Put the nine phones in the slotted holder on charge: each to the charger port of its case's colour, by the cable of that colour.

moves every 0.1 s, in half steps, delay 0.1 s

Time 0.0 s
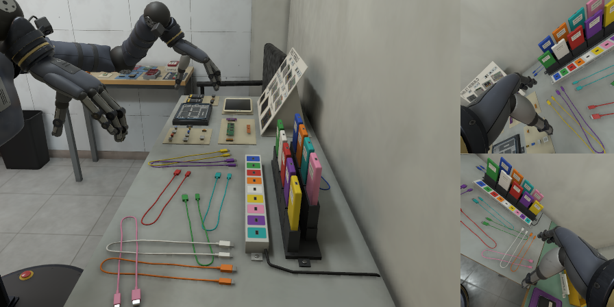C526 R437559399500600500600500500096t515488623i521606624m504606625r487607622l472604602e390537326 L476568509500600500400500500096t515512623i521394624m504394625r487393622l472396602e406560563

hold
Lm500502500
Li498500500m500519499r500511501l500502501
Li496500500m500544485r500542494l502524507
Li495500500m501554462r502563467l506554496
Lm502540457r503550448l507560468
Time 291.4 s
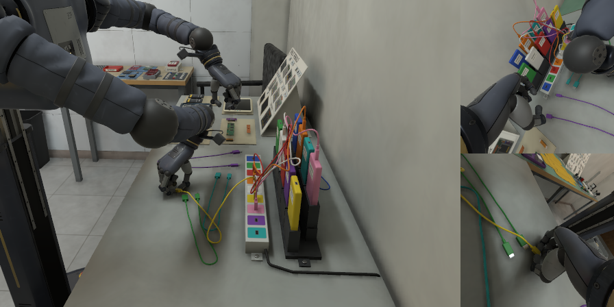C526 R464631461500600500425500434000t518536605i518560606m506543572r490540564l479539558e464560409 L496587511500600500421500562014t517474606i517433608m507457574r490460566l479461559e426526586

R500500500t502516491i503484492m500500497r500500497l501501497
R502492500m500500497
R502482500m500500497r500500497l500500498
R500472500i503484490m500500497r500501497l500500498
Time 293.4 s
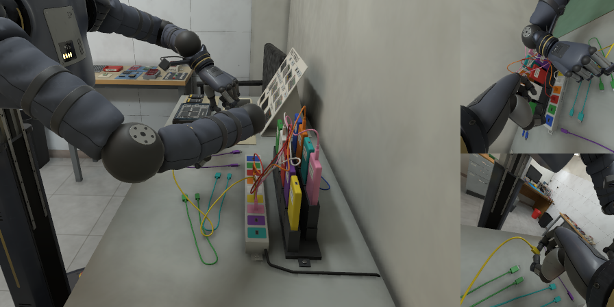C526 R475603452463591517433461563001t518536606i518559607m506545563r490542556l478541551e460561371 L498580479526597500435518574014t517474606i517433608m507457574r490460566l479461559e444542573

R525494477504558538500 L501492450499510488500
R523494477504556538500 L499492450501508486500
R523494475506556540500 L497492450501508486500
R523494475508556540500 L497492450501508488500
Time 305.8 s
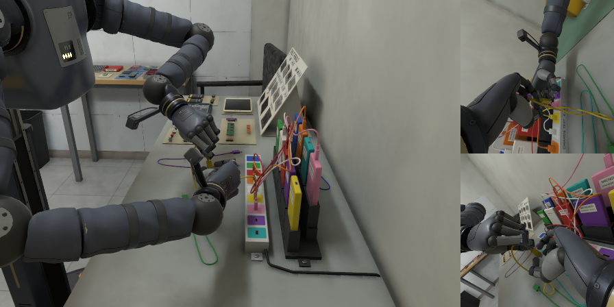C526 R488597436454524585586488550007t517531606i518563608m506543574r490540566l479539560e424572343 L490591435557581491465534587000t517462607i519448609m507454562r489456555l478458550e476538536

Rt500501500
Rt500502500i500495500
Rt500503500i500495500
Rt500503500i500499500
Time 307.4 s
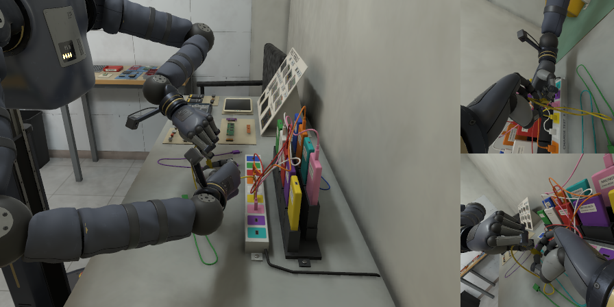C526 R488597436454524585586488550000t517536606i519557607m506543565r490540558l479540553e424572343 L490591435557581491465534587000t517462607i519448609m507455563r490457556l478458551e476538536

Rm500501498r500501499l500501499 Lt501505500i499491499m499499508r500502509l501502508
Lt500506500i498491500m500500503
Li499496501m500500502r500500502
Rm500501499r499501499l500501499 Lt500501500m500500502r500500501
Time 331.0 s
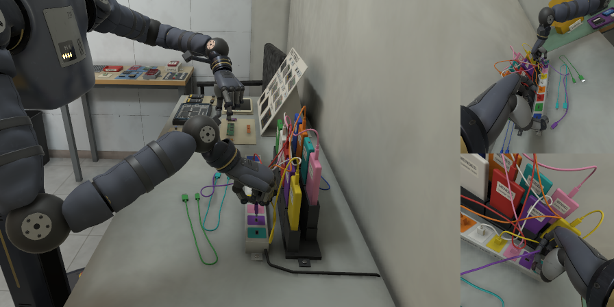C526 R517611416508599510600492499000t517538607i519552609m507545563r490543556l478542551e425586367 L496587496498597476462522590044t515494620i515412621m506457574r490460566l479460559e430539581

hold
hold
hold
hold
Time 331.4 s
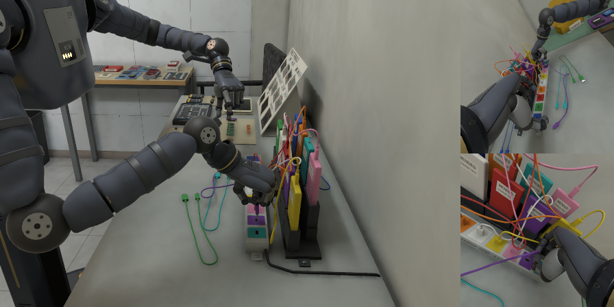C526 R517611416508599510600492499000t517538607i519552609m507545563r490543556l478542551e425586367 L496587496498597476462522590044t515494620i515412621m506457574r490460566l479460559e430539581

hold
hold
hold
hold
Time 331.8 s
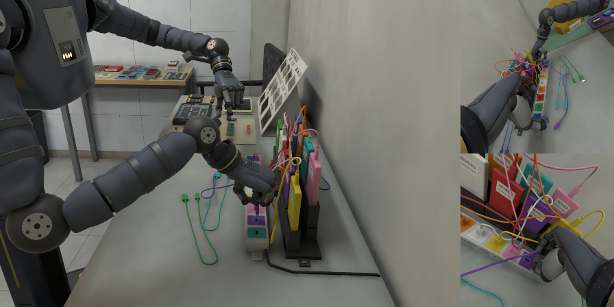C526 R517611416508599510600492499000t517538607i519552609m507545563r490543556l478542551e425586367 L496587496498597476462522590044t515494620i515412621m506457574r490460566l479460559e430539581

R502504498506498504500
R502508496512496507500
R502508494517496509500
R502508494517498509500
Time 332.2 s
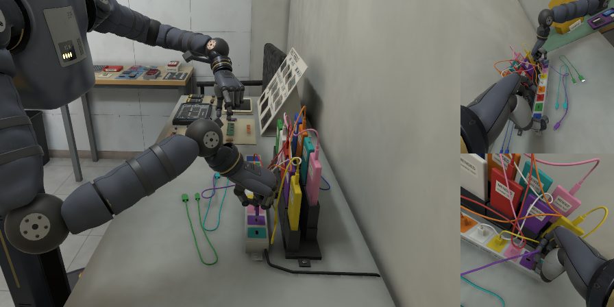C526 R517612416504598517600496501000t517538607i519552609m507545563r490543556l478542551e425586365 L496587496498597476462522590044t515494620i515412621m506457574r490460566l479460559e430539581

R502510498510498505500
R500510500
R498510500
R500510500
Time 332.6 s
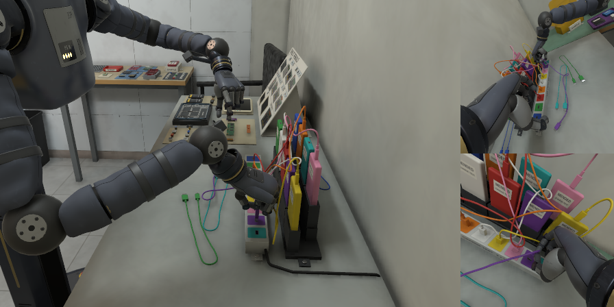C526 R517614416501598522600498502000t517538607i519552609m507545563r490543556l478542551e424586365 L496587496498597476462522590044t515494620i515412621m506457574r490460566l479460559e430539581

R500512500
R498514500t505525481i506477479
R498514500
hold
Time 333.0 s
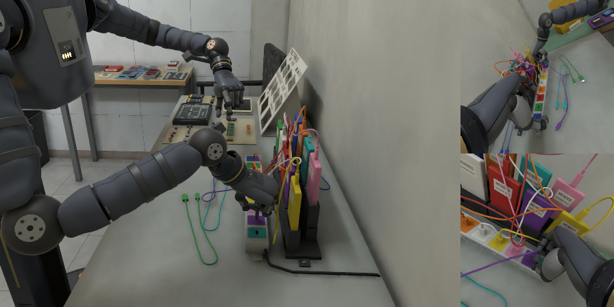C526 R517614416502598522600498502000t517538607i519553609m507545563r490543556l478542551e424586365 L496587496498597476462522590044t515494620i515412621m506457574r490460566l479460559e430539581

hold
hold
hold
hold
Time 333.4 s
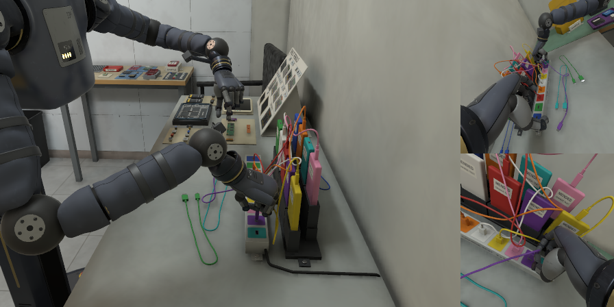C526 R517614416502598522600498502000t517538607i519553609m507545563r490543556l478542551e424586365 L496587496498597476462522590044t515494620i515412621m506457574r490460566l479460559e430539581

hold
hold
hold
R498518498
R496522498
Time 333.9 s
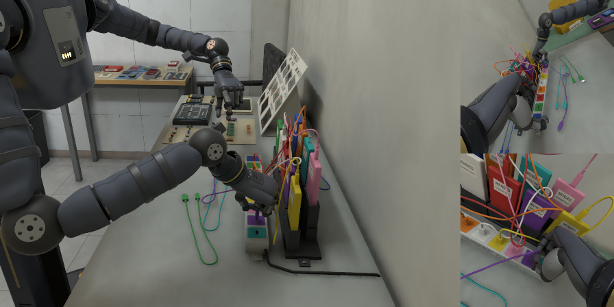C526 R517615416502598522600498502000t517538607i519553609m507545563r490543556l478542551e424586365 L496587496498597476462522590044t515494620i515412621m506457574r490460566l479460559e430539581

R496526500
R496528500
R494532500
R494536498
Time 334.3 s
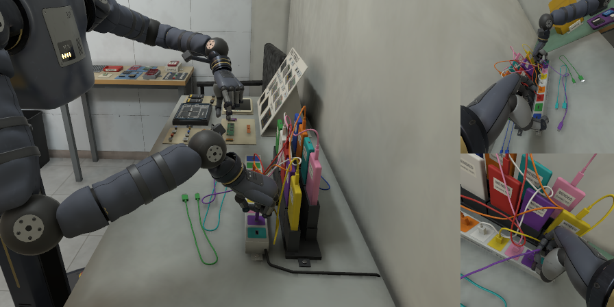C526 R517616416502598522600497502000t517539606i519553608m507545563r490543556l478542551e423586365 L496587496498597476462522590044t515494620i515412621m506457574r490460566l479460559e430539581

R494532500
hold
Rt505522485i505480484
hold
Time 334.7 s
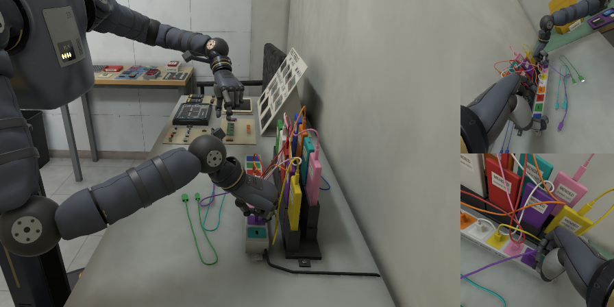C526 R517617415502598522600497502000t517541604i520550606m507545563r490543556l478542551e423586365 L496587496498597476462522590044t515494620i515412621m506457574r490460566l479460559e430539581

L502504502t500498498i500504494
R494516504t503514491i503487490m500500502r500499501l500499501 L504518506504492500500t501490489i501512486
R494514506t502500500i500503498m500499506r500497504l501498505 L509536512508480502500t501488487i501511488
Rt501489503i498514501m500497508r500498506l500499505 L509550514512466505500t501490490i501510494
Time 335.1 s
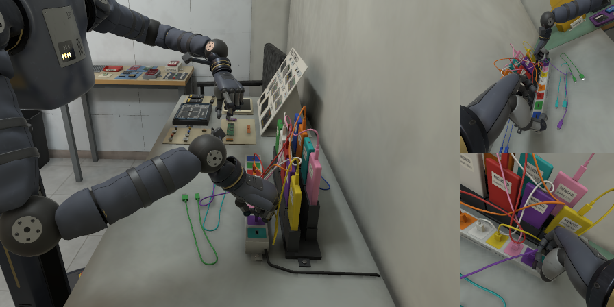C526 R517617415502598522600498502000t517541604i520551606m507545565r490542558l478541552e423586365 L497591498499598478456519588029t516484611i516424609m506457574r490460566l479460559e429539581

R496510506t501486504i498515502m500499508l501498507 L507558512516454505500t501492495i501509499
R496506504500500502500t501485506r500500502 L504562508518448505500t502491499i502512500
R496504504t501486505m500501504r500500502 L504562506518446505500t502491500i501505500
R496494502t502489503r500500502l500500501 L504560506518448503500t501493500i501505500
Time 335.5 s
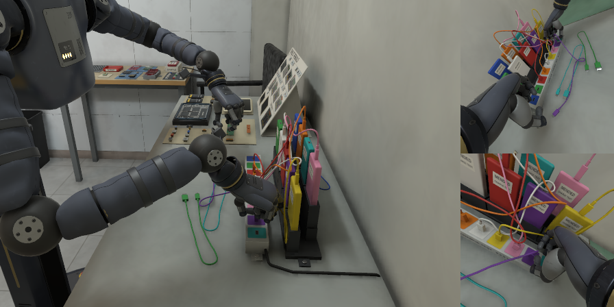C526 R517618416501598522600499502011t517529607i518566608m507544573r490541563l479539559e423586365 L497604500500600491427506568013t517474607i518435608m506457574r490460566l479460559e428543580

R500478498t501497500r500500502 L506554506516454501500t500495500i500502500
R498464492t500503499r500500502 L506548506512468501500t499503499i500505498m500500499r500500499
R491456488 L504542506508482502500t500503500i500501500m500499500r500500499
R485448485 L502532506504492500500t500500499i500502499m500499500
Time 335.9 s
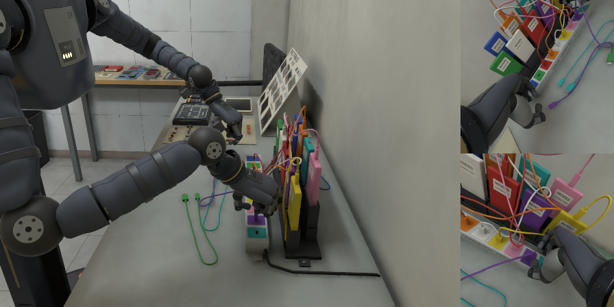C526 R516611415501598522600499502013t518527607i518566608m507544575r490541565l478539560e424585364 L499614502500600500413500549010t517472606i518438607m506457573r490460566l479460559e429551576

R479442481r500499501 L500520502t501491497i501508497m500500498r500500498l500500499
R463436478494502494500 L500508502t500497500i500499500m500500501r500500501l500501501
R449430473487506487500 Lr500500501
R436426461483508477500 L498500500
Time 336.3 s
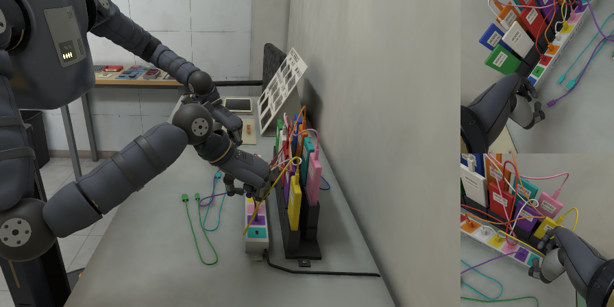C526 R509598410506598517600494500012t518528606i518566608m507544575r490540566l478539560e421584358 L499617502500600500412500548005t518468606i518439607m506456574r490460566l479461560e428553576

R433426447478510471500
R448448433479510473500e439478441
R468476426481508477500
R485494437487506485500
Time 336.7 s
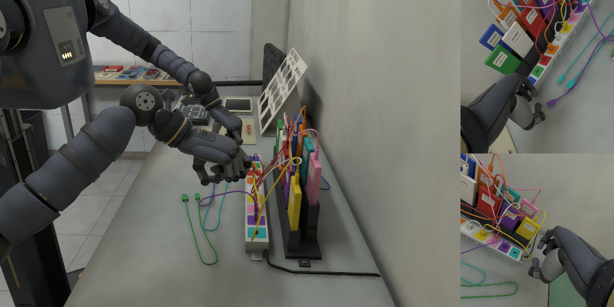C526 R499587396526597502596474495012t518528606i518566608m507544575r490540566l478539560e407580346 L499617502500600500412500548007t517469606i518437607m506456575r490460566l479461560e428553576

R494502454494504492500
R499504476496502496500
R500502492498500498500
hold
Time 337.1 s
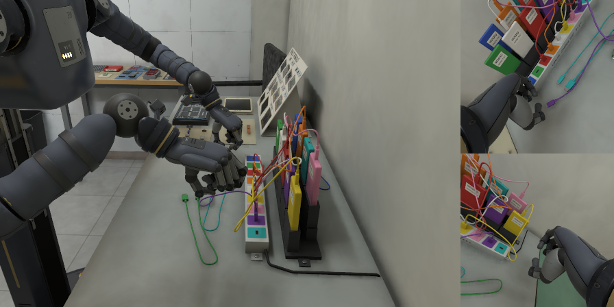C526 R498587389530595498595470495012t518528606i518566608m507544575r490540566l478539560e402578343 L499617502500600500412500548007t517469606i518437607m506456575r490460566l479461560e428553576

hold
hold
hold
hold
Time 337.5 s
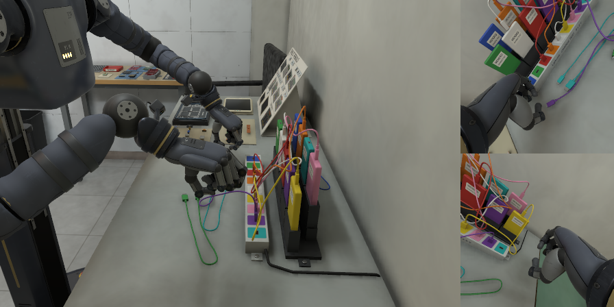C526 R498587389530595498595470495012t518528606i518566608m507544575r490540566l478539560e402578343 L499617502500600500412500548007t517469606i518437607m506456575r490460566l479461560e428553576

hold
hold
hold
hold
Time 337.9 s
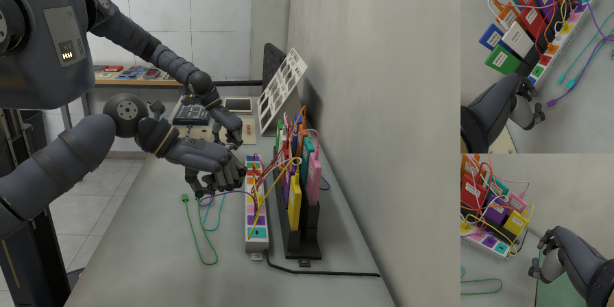C526 R498587389530595498595470495012t518528606i518566608m507544575r490540566l478539560e402578343 L499617502500600500412500548007t517469606i518437607m506456575r490460566l479461560e428553576

hold
hold
hold
L500502500
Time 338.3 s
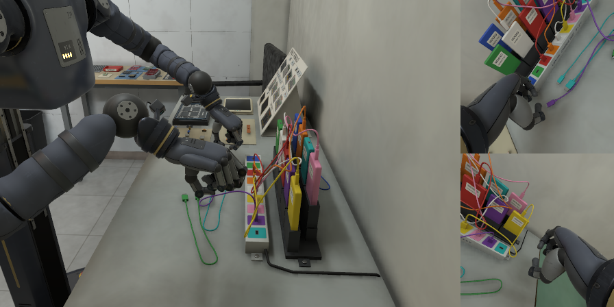C526 R498587389530595498595470495012t518528606i518566608m507544575r490540566l478539560e402578343 L499617502500600500412500548007t517469606i518437607m506456575r490460566l479461560e428553576

L500514500
L498530500500498500500
L498546500
L500552498500498500500
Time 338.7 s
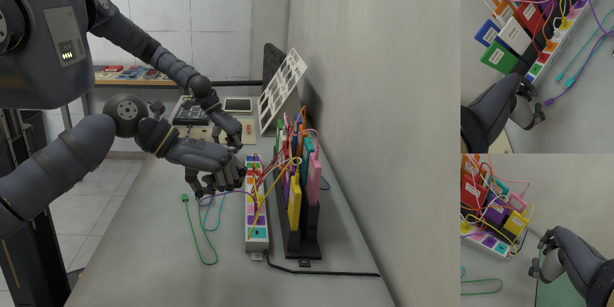C526 R498587389530595498595470495012t518528606i518566608m507544575r490540566l478539560e402578343 L499622502500600500412500547007t517469606i518437607m506456575r490460566l479461560e428555574

L498548498
L500536500
L500526502
L500516500
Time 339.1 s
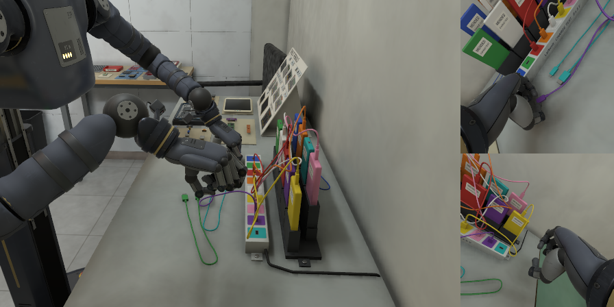C526 R498587389530595498595470495012t518528606i518566608m507544575r490540566l478539560e402578343 L498631502500600500412500547007t517469606i518437607m506456575r490460566l479461560e427559572

hold
L500504500
hold
Li499500501
Rt500499500i500501500 Lt500496500i500503501
Lt500495500i500504501
L498504500
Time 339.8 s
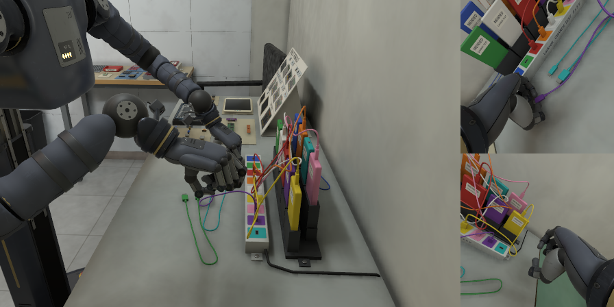C526 R498587389530595498595470495012t518528606i518567608m507544575r490540566l478539560e402578343 L499631502500600500412500547005t517467606i518439607m506456575r490460566l479461560e427560572

Li500504500
Lt501500499i501503499m500500499l500500499
Lt502493495i502509495m500500497r500500497l500499498
Lt502486491i503514491l501500497
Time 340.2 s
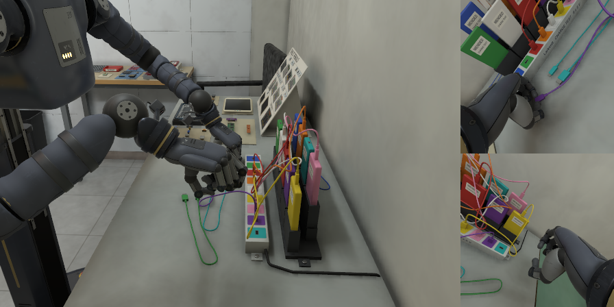C526 R498587389530595498595470495013t518527606i518567608m507544575r490540566l478539560e402578343 L499631502500600500412500547001t518465606i519441607m506456573r490460565l479461559e427560572

Lt502484491i503515491m500500497r500500497l501499497
R500500502 Li503516491m500500497r500500497
R501496514498496500500 L498496502t501483490m500500497r500500497l501500498
R504492532496490498500 L498488502m500500497r500500497l500500498
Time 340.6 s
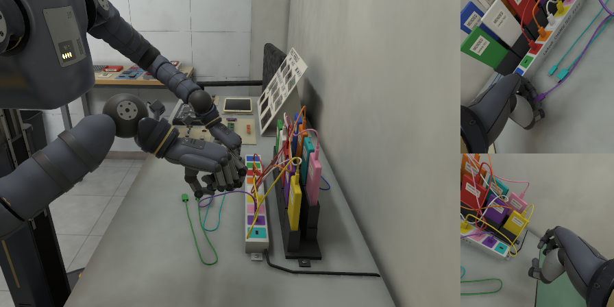C526 R498587390530595498595470496013t518527606i518567608m507544575r490540566l478539560e403578343 L498631502500600500412500547001t519465606i518442607m506456569r490460561l479460556e427559572

R511488550494484494500 L502476500m500500497r500500497l500500498
R515486559492480492500 L502466500
R513486565490474493500 L500452500496502502500m500500497r500499497l500499498
R510486572487470491500 L500440500490504503500
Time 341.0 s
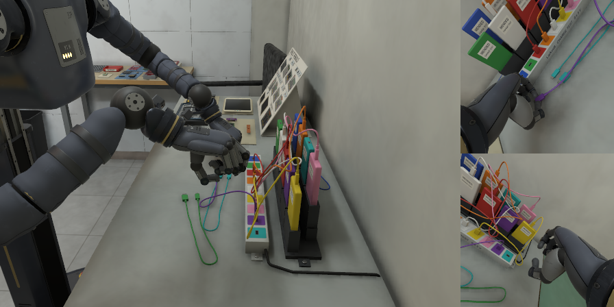C526 R501584402535594497593466512013t518527606i518567608m507544575r490540566l478539560e410580347 L498624502500600499412500547001t519465606i518442607m506456566r490460558l479460553e427556574

R504484574485468491500 L500426496478508505500m500500497l500499498
R500484572485468491500 L497420488466514508500m500499498r499499499
R498486568485466491500 L498426470454518510500
R493488566487466489500 L495438452447520513500
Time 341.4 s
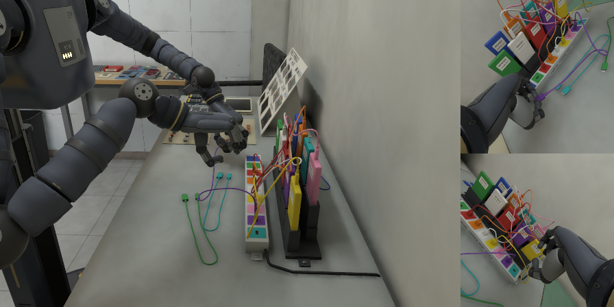C526 R501580418542591495585462537013t518527606i518567608m507544575r490540566l478539560e418580351 L498609498493597477416507554001t518465606i518442607m506455563r490458557l478459551e428546579

R491488565487466489500 L497456436443520513500r500498499l500499499e507516490
R487486565485466491500 L496472426443520513500e507554472
R483486567485466491500 L492486418441522515500
R480488569485468491500e537494514 L492488418441522515500
